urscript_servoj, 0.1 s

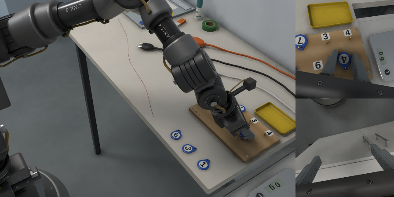R joints 131 -17 -122 76 -53 48 -172, 504 85 118, 0 0 -100, 0 100 0, 110. L joints -50 135 12 80 -50 -4 4, 574 697 40, 26 56 -79, 91 -42 0, 31. Torso joints 604. Camera 954 127 755, -61 39 -69, 54 84 -1
servoj([2.2822, -0.2990, -2.1378, 1.3246, -0.9299, 0.8390, -3.0072]) # right
rq_move(0) # right
servoj([-0.8694, 2.3536, 0.2134, 1.3940, -0.8716, -0.0641, 0.0617]) # left
rq_move(184) # left
set_torso([0.604])

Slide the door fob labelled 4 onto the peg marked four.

servoj([-0.8471, 2.3603, 0.2083, 1.3821, -0.8839, -0.0404, 0.0469]) # left
rq_move(254) # left
